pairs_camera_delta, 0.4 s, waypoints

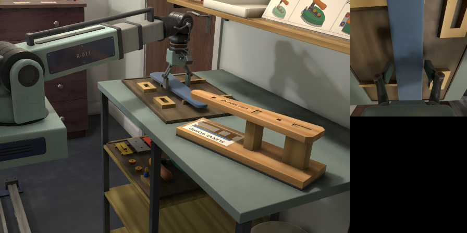R 6 -114 1525, -5 92 38, -91 12 -40, 74. Base. Camera 506, 5 -93 -38

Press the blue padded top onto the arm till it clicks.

position x=+0 y=+2 z=+1 rotation rx=+0.0 ry=+0.0 rz=-0.1 grip=-20
